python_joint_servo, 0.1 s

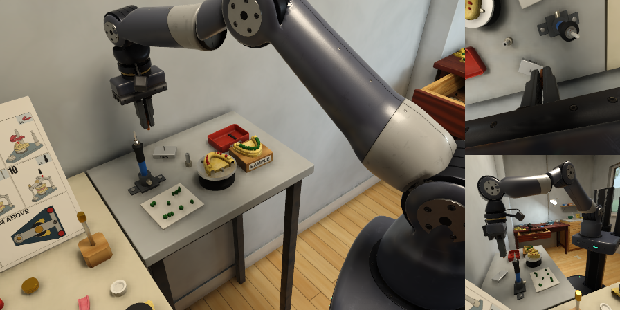R joints 8 61 37 0 81 17, 689 -84 142, 0 0 -100, 41 91 0, 6. Torso joints 543. Base. Camera 127 452 599, 42 -68 -60, -87 -49 -5
arm.servo_j([0.133, 1.073, 0.653, 0.000, 1.412, 0.289])
arm.gripper.move(0.006)
torso.move(0.543)
base.move(0.000, 0.000, 0.000)

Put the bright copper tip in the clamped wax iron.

arm.servo_j([0.080, 0.995, 0.698, 0.002, 1.449, 0.342])
arm.gripper.move(0.000)
